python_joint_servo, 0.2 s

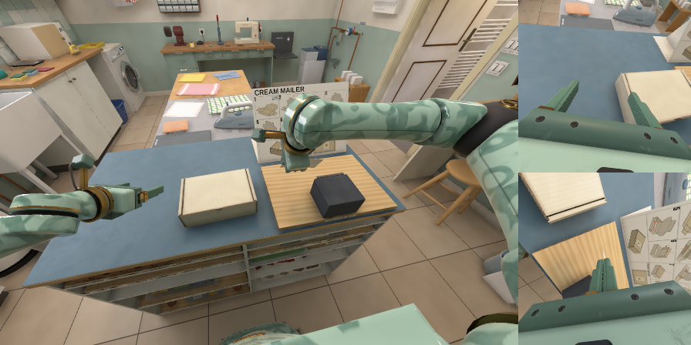R joints 97 43 -89 123 95 -107 28, 494 -164 190, 50 -4 -87, 86 -6 50, 0. L joints 68 69 -77 130 46 -61 77, 508 242 145, 76 -22 -62, -29 -96 -1, 90. Torso joints 344. Base. Head -12 46. Camera 143 -16 522, 68 -14 -72, -20 -98 0
right.servo_j([1.691, 0.752, -1.556, 2.140, 1.654, -1.860, 0.485])
right.gripper.move(0.000)
left.servo_j([1.186, 1.206, -1.349, 2.271, 0.800, -1.072, 1.344])
left.gripper.move(0.090)
torso.move(0.344)
base.move(0.000, 0.000, 0.000)
head.move(-0.201, 0.798)

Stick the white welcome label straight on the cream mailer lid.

right.servo_j([1.599, 0.780, -1.469, 2.166, 1.562, -1.691, 0.117])
left.servo_j([1.193, 1.201, -1.351, 2.265, 0.812, -1.077, 1.330])
